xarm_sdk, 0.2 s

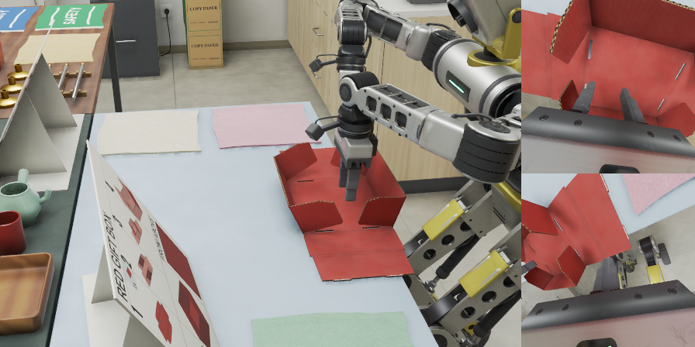R 318 -119 78, 11 36 -93, -29 -88 -38, 0. L 396 166 68, 5 0 -100, -5 -100 0, 45. Base. Camera 753 1302 739, -14 -87 -48, -99 16 -1
right.set_servo_cartesian([317.6, -118.5, 78.1, -157.8, 0.4, -18.0])
right.set_gripper_position(0)
left.set_servo_cartesian([395.9, 166.0, 68.4, -179.8, -2.9, -2.7])
left.set_gripper_position(351)
base.move(0.0, 0.0, 0.0)

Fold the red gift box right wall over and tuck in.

right.set_servo_cartesian([316.8, -141.9, 61.8, -154.5, 0.0, -11.0])
left.set_servo_cartesian([395.9, 166.0, 54.4, -179.9, -2.9, -2.7])
